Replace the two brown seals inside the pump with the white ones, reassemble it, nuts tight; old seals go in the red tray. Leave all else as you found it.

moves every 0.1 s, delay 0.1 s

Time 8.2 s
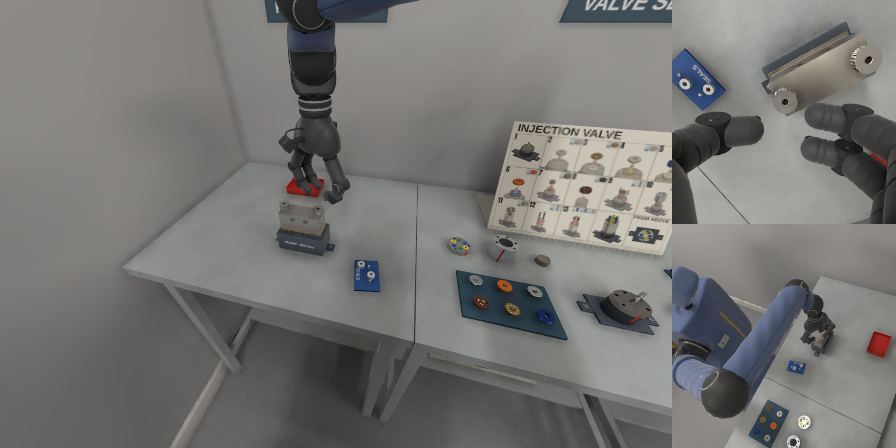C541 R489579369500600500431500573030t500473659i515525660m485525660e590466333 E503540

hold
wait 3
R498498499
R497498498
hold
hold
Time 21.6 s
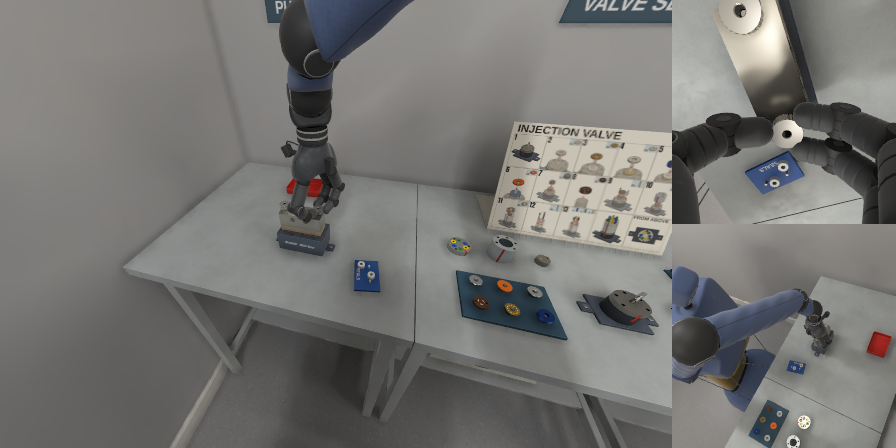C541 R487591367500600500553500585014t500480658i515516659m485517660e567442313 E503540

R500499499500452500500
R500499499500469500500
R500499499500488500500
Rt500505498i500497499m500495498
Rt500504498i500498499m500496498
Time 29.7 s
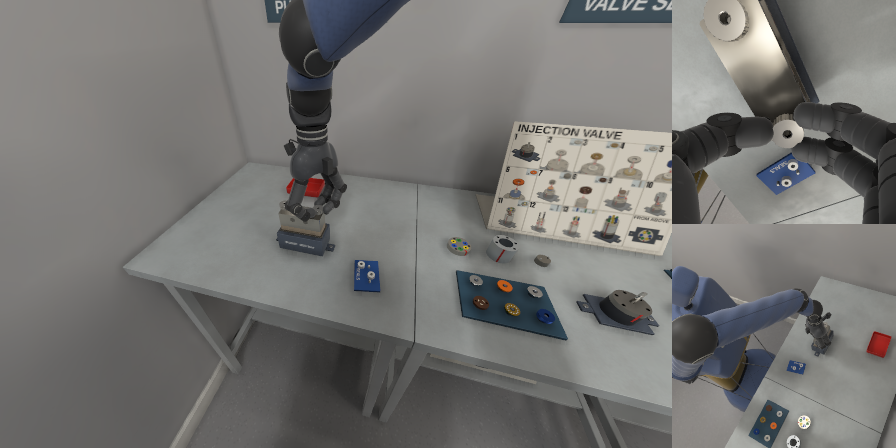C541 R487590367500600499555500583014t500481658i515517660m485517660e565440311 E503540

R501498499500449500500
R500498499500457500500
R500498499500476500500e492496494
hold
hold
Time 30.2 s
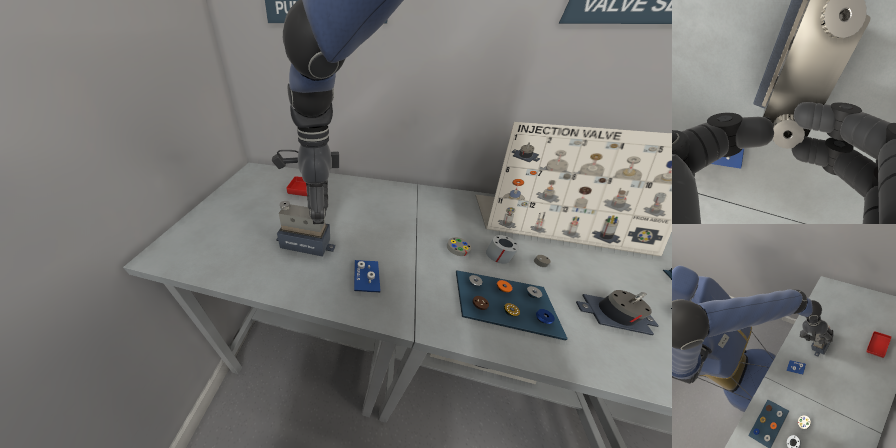C541 R487591367500600500490500600014t500481658i515517660m485518660e559437306 E503540

R499498499500502500500t500504498i500497499m500495498
R499498499500505500500t500502499i500499499m500498499
R499498499500512500500t500499500i500501500m500501500e509507509
R499499499500521500500t500498500i500502500m500502500e523516521
R499499500500534500500t500497500i500503500m500503500e535527533
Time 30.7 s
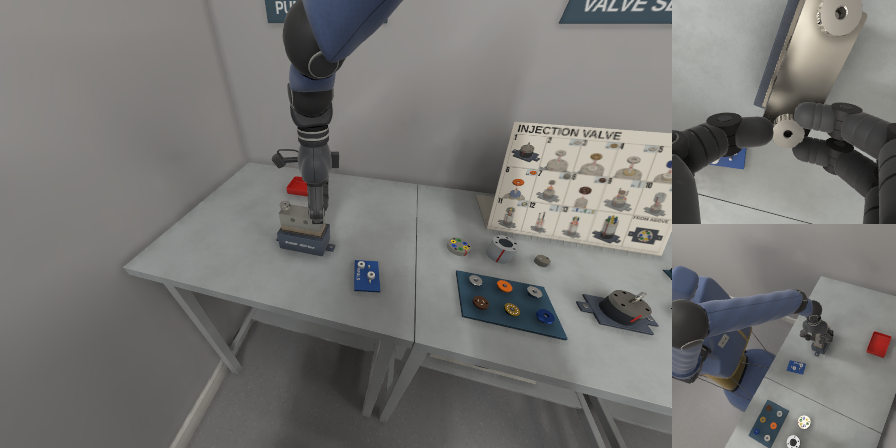C541 R487590367500600500503500600016t500480659i515518660m485519660e564440310 E503540

R499499500500545500500t500496500i500504500m500504500
R498499499500551500500t500496500
R497499499500552499500
R497499499500551499500i500502500
R498499500500551500500e510514514
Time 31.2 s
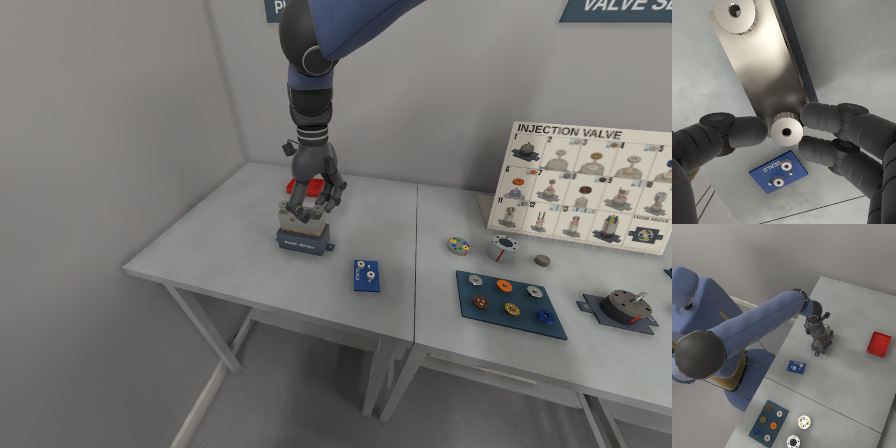C541 R487590367500600500577500563025t500475658i515522660m485523661e575450321 E503540

R499499501500551500500
R499499500500551500500
R499499500500552500500e509514512
R499500500500552500500
R499499499500551499500
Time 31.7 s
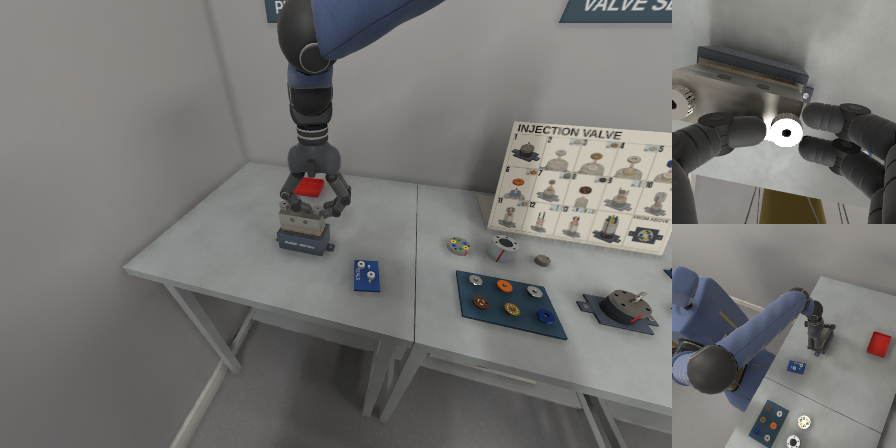C541 R487590367500600499596500474026t500475658i515523660m485523661e581456327 E503540

R500499499500550499500e507513512
R499499500500549500500
R499499500500549500500e508513510
R500500499500549500500
R500499499500549500500e507513509
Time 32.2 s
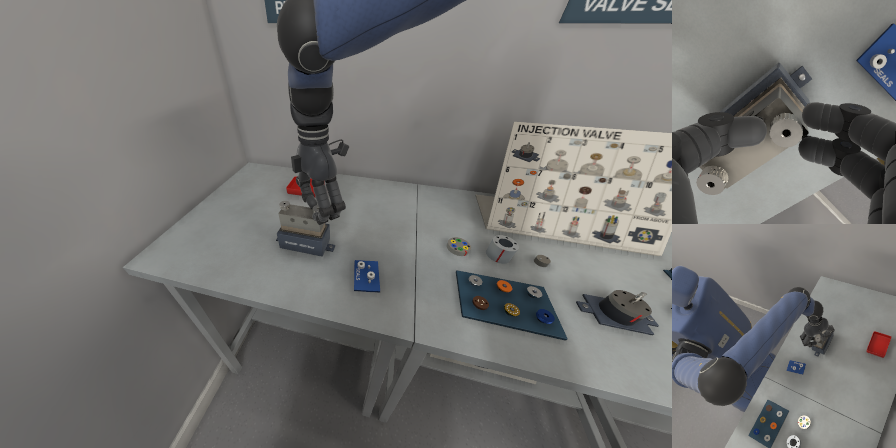C541 R487590368500600500538500407026t500475658i515523660m485523661e585463332 E503540

R500499499500549500500
R500499499500549500500e506512509
R500499498500549500500
R500499498500549500500e504511508
R499499498500548500500e501504503
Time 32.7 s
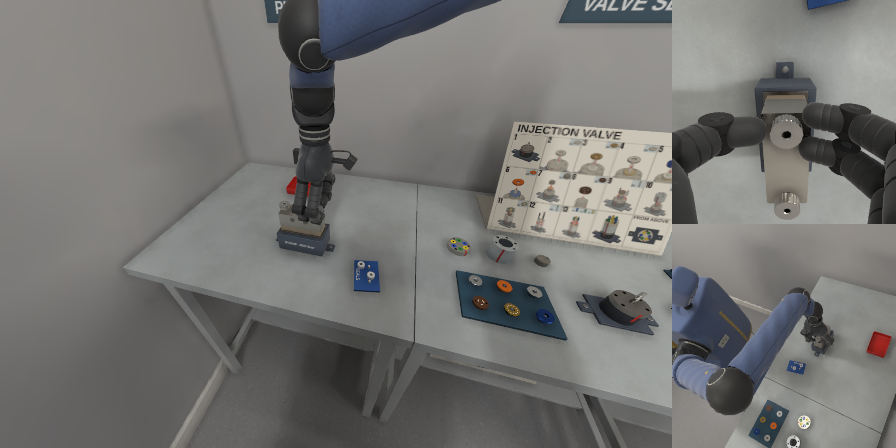C541 R487590368499600500458500409026t500475658i515523660m485523661e588468336 E503540

R499500498500546500500
R499499498500546500500e503509505
R500499499499547500500
R500498499500548500500e504511507
R499499498500549500500
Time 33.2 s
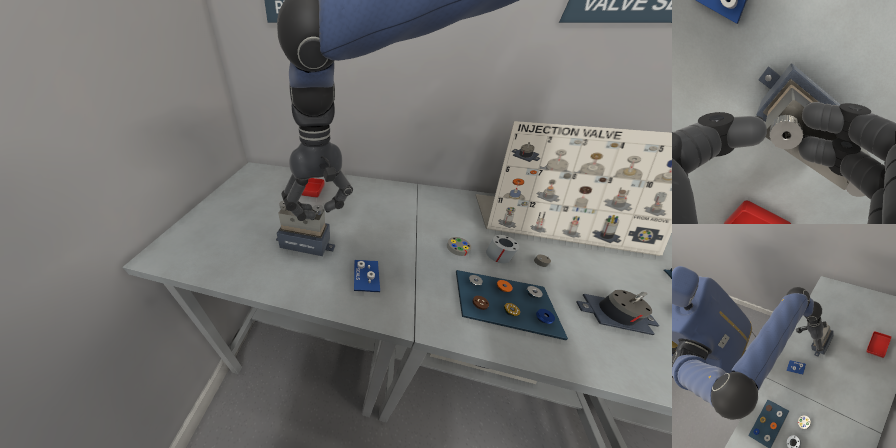C541 R488590367500600500402500482026t500475658i515523660m485523661e590473339 E503540

R498499498500549500500e503511508
R498500498500549500500
R499499498500549500500e503511507
R499500498500549500500
R498499498500549500500e502511506
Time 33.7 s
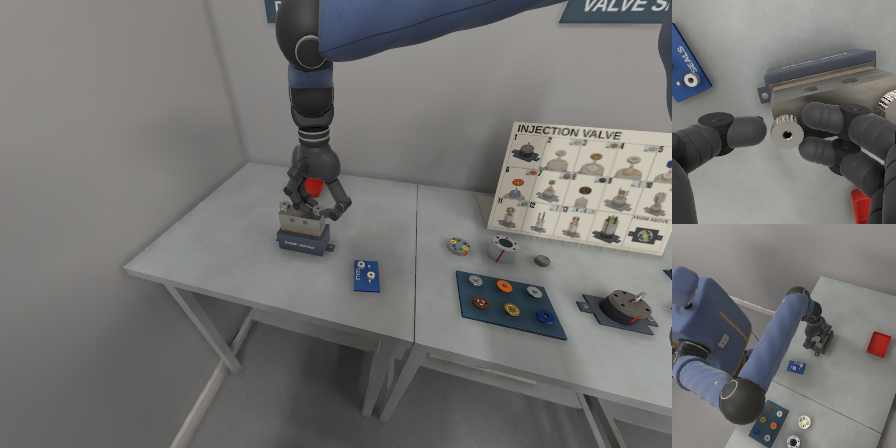C541 R488590367500600500420500559026t500475658i515523660m485523661e591477342 E503540

R497499498500544500500
R499499499500527500500
hold
R499499499500501500500
hold
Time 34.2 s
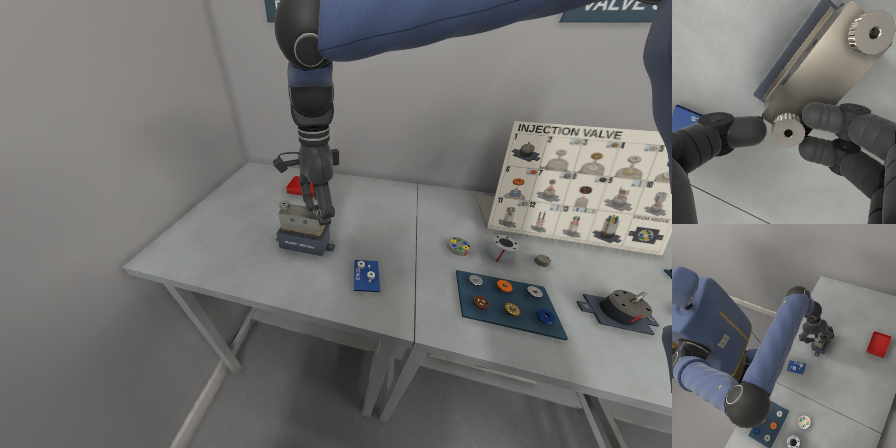C541 R487590367500600500468500595026t500475658i515523660m485523661e592481344 E503540

Rt500506500i500495500m500494500
R499498499500498500500e498494497
R499498499500495500500i500495500e497487493
R498498499500491500500t500499500i500499499m500499499e495484490
R499499499500485500500t500507495i500492496m500492495
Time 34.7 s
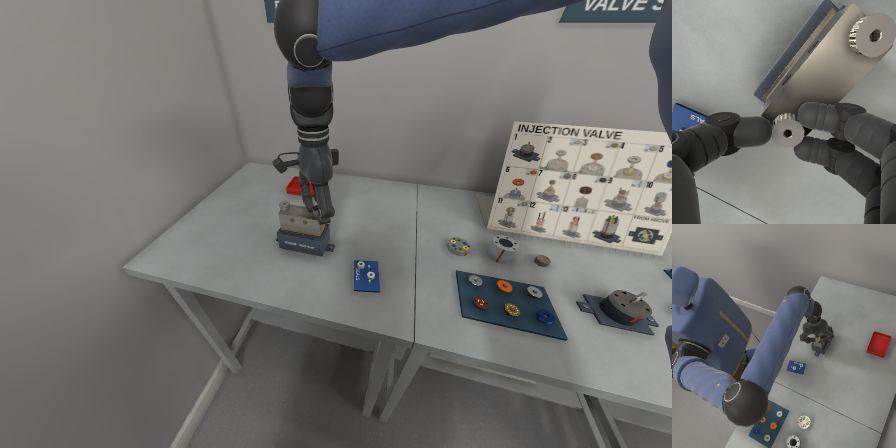C541 R487590367500600500463500593017t500480659i515520661m485519661e590476341 E503540

R500499499500475500500t500516490i500486492m500485492e499493495
R500499499500466500500t500521486i500483490m500482489
R500498500501458500500t500518489i500486493m500484491e498491494
R499498500501454500500t500517491i500487494m500484492
R499497500500453500500t500515493i500489496m500485494e497490493
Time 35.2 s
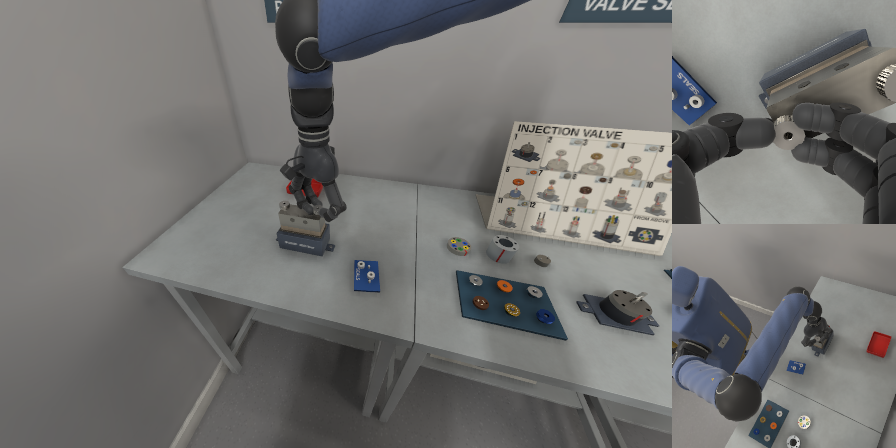C541 R488591367500600501418500557012t500482657i515516658m485517659e589472338 E503540

R499498500500454500500t500513493i500490496m500487494
R499498500500456500500t500511494i500492497m500489495
R498499500500455499500t500509496i500494498m500491496e498499500
R498499500500452499500t500507497i500496499m500492497
R498499500500451500500t500506497i500497499m500494497e496492495
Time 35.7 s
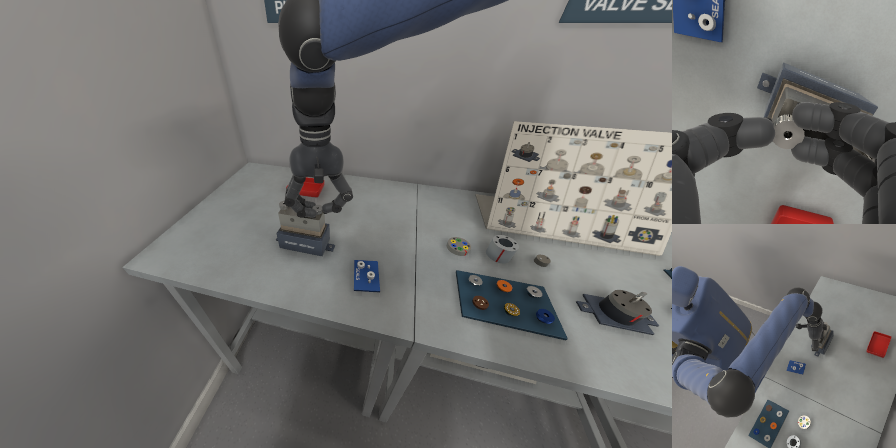C541 R488590367500600500401500485012t500481657i515516659m485517660e588469336 E503540

R498499500500451500500t500505497i500498499
R498499499501451500500t500504498i500498499m500495498
R498499499501451499500e493490493
R498499499500451499500e491488491
R497499499500451500500t500506497m500494497
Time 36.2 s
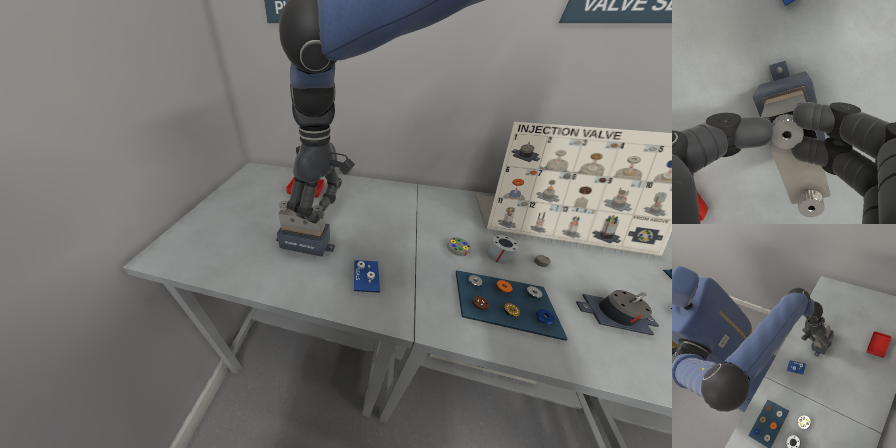C541 R487590368500600500458500409014t500480658i515516659m485517660e584462331 E503540

R497499499500451500500e493490492
R498499498501451500500
R497499498501450500500i500497499e490487491
R498499498500449500500t500507497
R498499498500449500500
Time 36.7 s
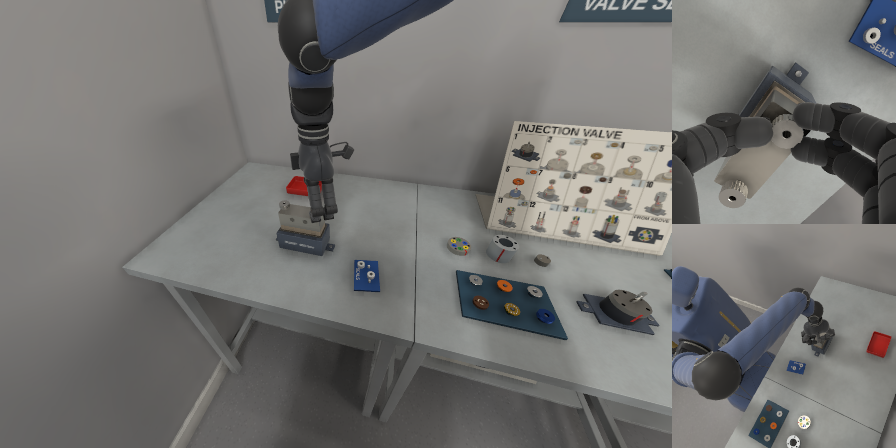C541 R487590368499600500547500412014t500480658i515516659m485517660e580455326 E503540

R498499498500449500500e489489490
R498499497501449500500
R498499497501449500500
R499499497500449500500e488489489
R499499497500449500500
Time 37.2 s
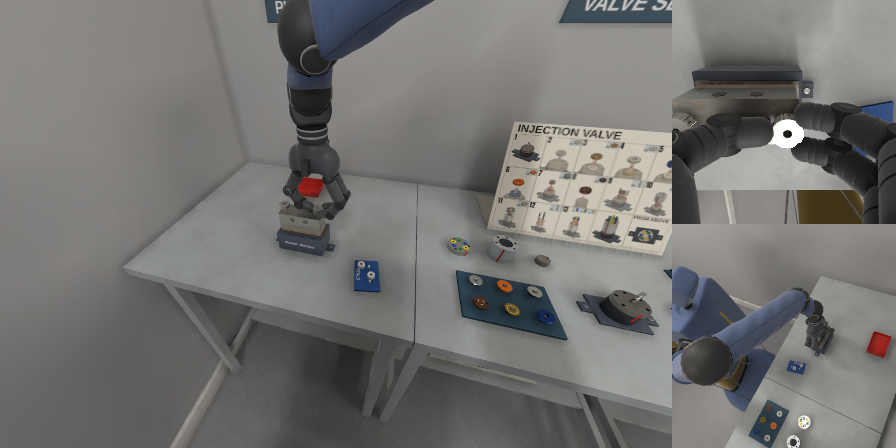C541 R486590367500600499599500486013t500481658i515517660m485517660e574449320 E503540

R499499497501449500500
R500499497501449500500e488489489
R500499498500449500500
R500499498500449500500
R500499498500449500500e487490487
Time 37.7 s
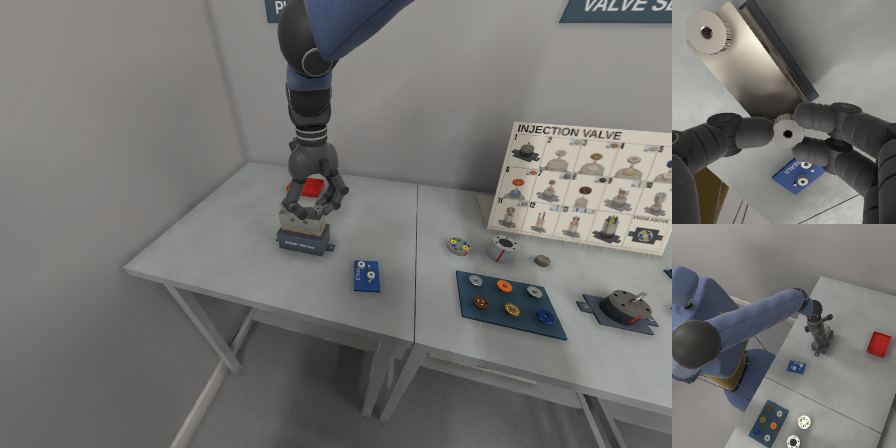C541 R487590367500600499570500572013t500481658i515517660m485518660e568443314 E503540

R501499498500449500500
R500499499500449500500
R500499499500457500500
R500499499501476500500
R499499499500492500500
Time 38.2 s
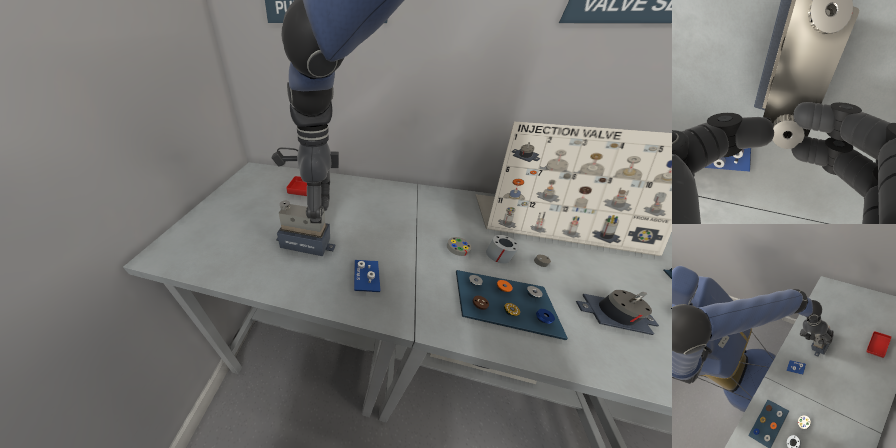C541 R487590367500600500492500600013t500481658i515517660m485518660e561438308 E503540

R499499499500499500500t500505498i500497499e497500500
Rt500503499i500498500m500495498
Rt500504498i500498499
R499499499500501500500t500502499i500499500m500497499
R499499499500502500500t500501500m500499500
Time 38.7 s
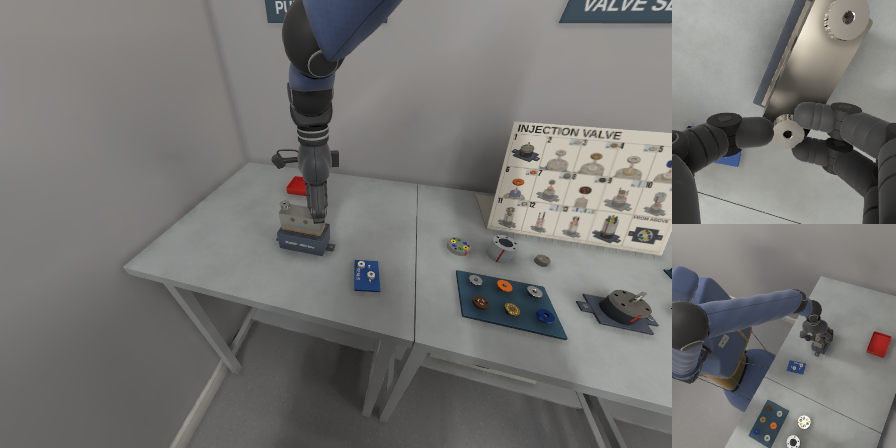C541 R487590367500600500489500599014t500481658i515517660m485518660e561437307 E503540

R499500499500506500500t500499500i500501500m500501500
R499500499500514500500t500498500i500503500m500502500
R499500499500525500500t500496500i500504500m500503500
R499499499500538500500t500496500i500504500m500504500
R498499500500547500500i500504499m500503499e511510513
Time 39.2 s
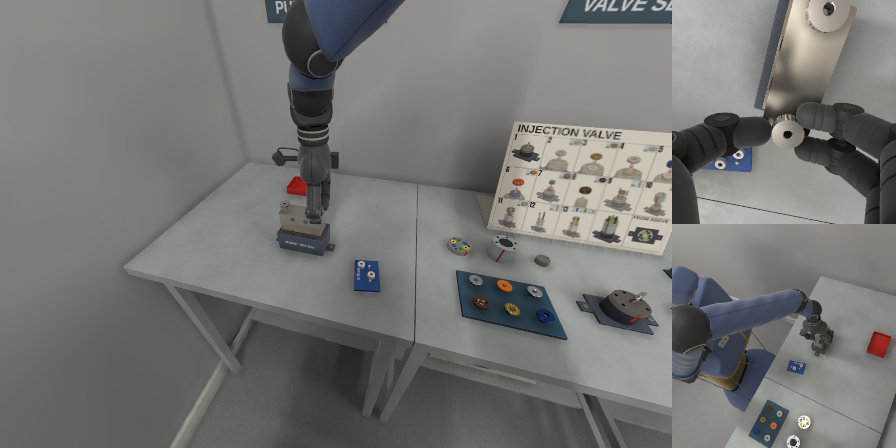C541 R487590367500600500518500598020t500478658i515520660m485521661e565440311 E503540

R498499500500550500500
R498499500500550500500i500502500
R498499499500551500500e513513515
R498499500500551500500
R498499500500550500500
